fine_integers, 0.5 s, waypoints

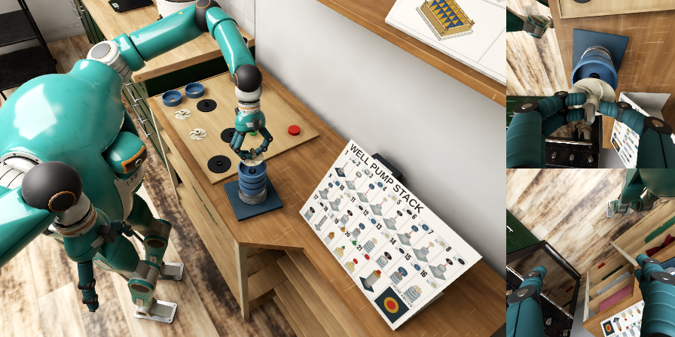R 254 -360 1135, 0 -1 -100, 0 100 -1, 126, tips 0 -75 146, 12 74 147, -12 74 147. L 481 68 1006, 6 -26 -96, 85 51 -9, 15, tips 0 19 130, 12 -13 130, -12 -13 131. Base. Camera 558 -613 1730, -7 66 -75, 99 10 -1
25403,-35980,113490,42,31412,-95,12610,0,-7488,14559,1152,7363,14674,-1152,7363,14674,48054,6829,100650,14308,25685,-2996,1532,0,1910,12984,1152,-1327,13025,-1151,-1336,13106,0,0,0

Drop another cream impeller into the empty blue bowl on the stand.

25377,-35918,113517,-5,31408,-12,12610,0,-7487,14560,1151,7361,14675,-1152,7361,14675,48053,6887,95891,14308,25673,-2996,68,0,1555,12759,1152,-1193,12977,-1151,-1030,12922,-38,29,3
